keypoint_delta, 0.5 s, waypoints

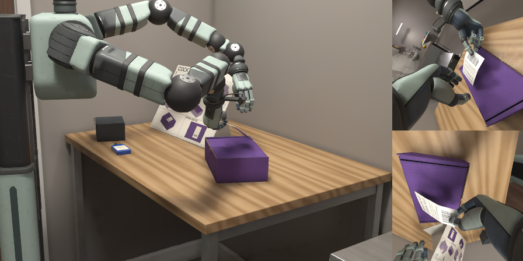R 90 380 1573, 44 35 82, -49 87 -11, 0, tips 13 34 104, 15 43 104, 5 38 53, -8 36 47. L 151 351 1663, 5 100 -1, -23 2 97, 33, tips 13 -17 104, 17 -63 105, 4 -63 105, -10 -65 102. Base. Camera 1307, 0 25 97, 100 -1 0

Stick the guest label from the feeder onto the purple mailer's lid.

R500500499500499500500499500t501505498i501494498m500500500r500499501 L506538502500501503502500494t500503500i500499500r500501500 B500500500
